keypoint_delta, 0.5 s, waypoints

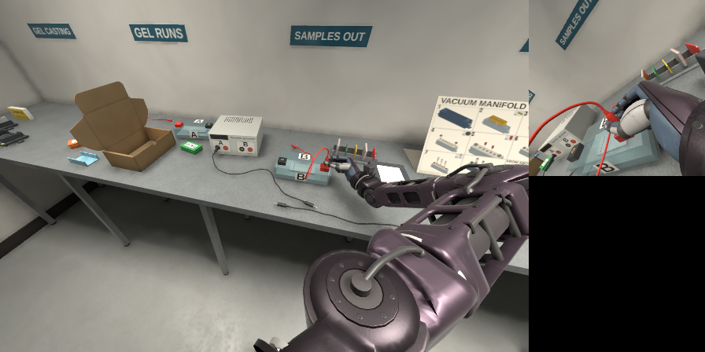R 229 400 555, -86 8 50, 50 -1 87, 16, tips 14 23 104, 13 52 105, 0 51 106, -9 36 47, -18 35 43. Base. Head -50 40. Camera 503, 0 65 76, 100 0 0

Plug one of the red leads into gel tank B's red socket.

R499489500503499504497499494t499505500i507499500m505498500r500497508l501498507 B500500500
